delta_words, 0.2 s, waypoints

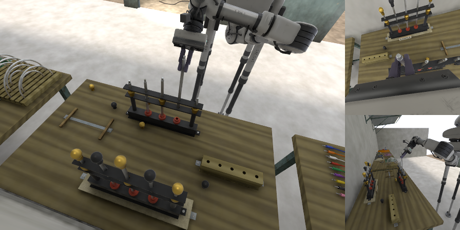R 57 365 508, -21 70 -68, -96 0 29, 12. Base. Camera 1556, 4 78 62, 100 -5 0

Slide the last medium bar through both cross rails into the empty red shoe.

R down 2 tipaway 0 close 12 B500500500
